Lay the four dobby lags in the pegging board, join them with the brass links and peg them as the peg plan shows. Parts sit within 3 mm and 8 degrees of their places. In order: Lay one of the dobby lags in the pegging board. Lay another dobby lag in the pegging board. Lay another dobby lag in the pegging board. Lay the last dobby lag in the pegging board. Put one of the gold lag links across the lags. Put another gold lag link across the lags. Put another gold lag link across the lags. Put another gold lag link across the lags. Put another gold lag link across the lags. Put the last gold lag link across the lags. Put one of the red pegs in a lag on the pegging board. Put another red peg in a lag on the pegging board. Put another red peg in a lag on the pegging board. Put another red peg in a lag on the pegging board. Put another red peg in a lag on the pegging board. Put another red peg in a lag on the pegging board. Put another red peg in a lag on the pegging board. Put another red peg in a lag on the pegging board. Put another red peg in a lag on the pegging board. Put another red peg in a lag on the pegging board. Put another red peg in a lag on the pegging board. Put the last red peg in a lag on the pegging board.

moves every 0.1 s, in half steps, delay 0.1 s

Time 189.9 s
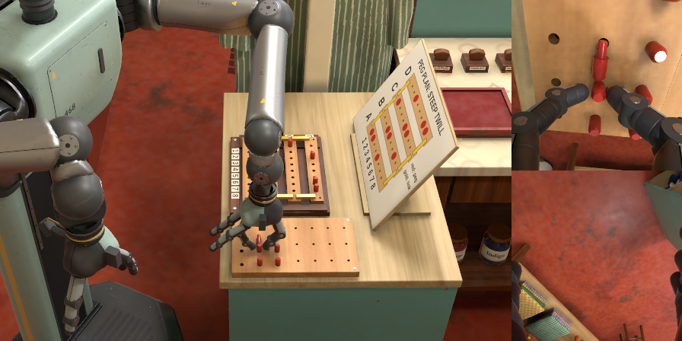C542 R434754455500600500544500590126t500425645i523574647m500574647r477574647e360676451 L502818541496600500600504502012t500516645i523397629m500487647r477398629e506714608

Lt500496500m500505500
Lt500499500m500503499r500500501
L499496501t500498499i500502502m500504498r500503503
L499484501i500504503r500506505
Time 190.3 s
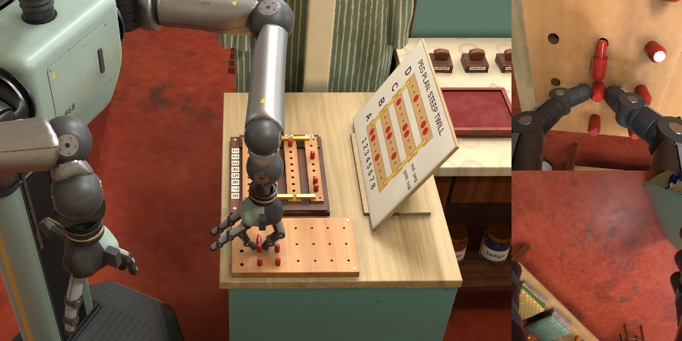C542 R434754455500600500544500590126t500425645i523574647m500574647r477574647e360676451 L502818541496600500600504503009t500515645i523398629m500488647r477397629e506714608

L499470504t500496499i500504504m500506498r500505504e499478501
L502456513m500505498e500466511
L505450527i500504503e504468525
L519466562
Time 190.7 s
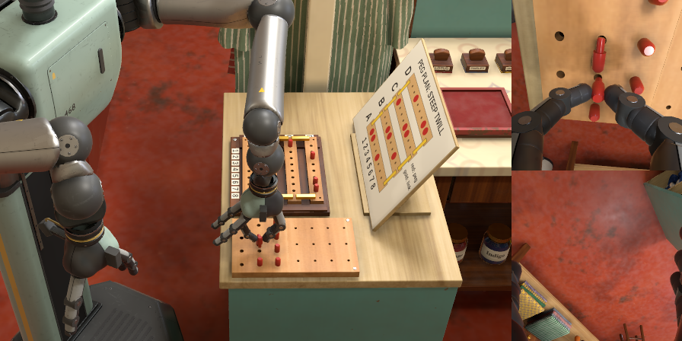C542 R434754455500600500544500590126t500425645i523574647m500574647r477574647e360676451 L503809543497600500600503503008t500515645i523402633m500489647r477406637e507708612

L530488597
L538498618i500503502r500497497
L538498621
L538498621e496492606
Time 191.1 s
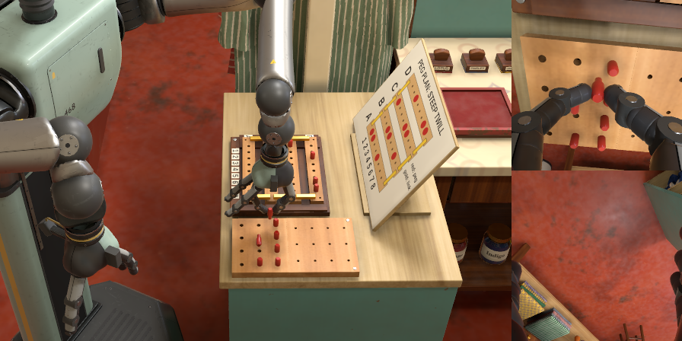C542 R434754455500600500544500590126t500425645i523574647m500574647r477574647e360676451 L511808567497600499600503503008t500515645i523406636m500488647r477407637e509707635

L536498616e489492602
L536498619e482496604
L535500615
L531500601
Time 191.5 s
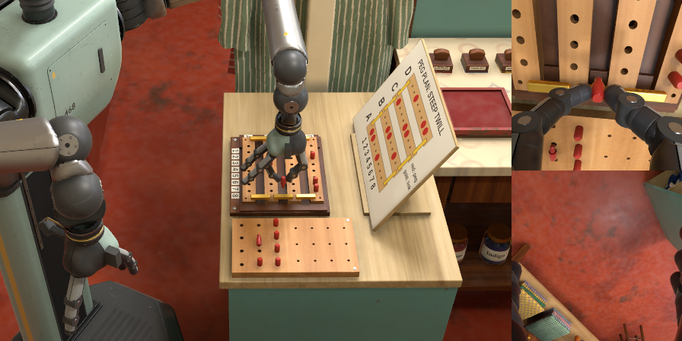C542 R434754455500600500544500590126t500425645i523574647m500574647r477574647e360676451 L519808592497600499600503502008t500515645i523407636m500488647r477408638e505706658

L525502581
L516510553
L508518529
L503514511
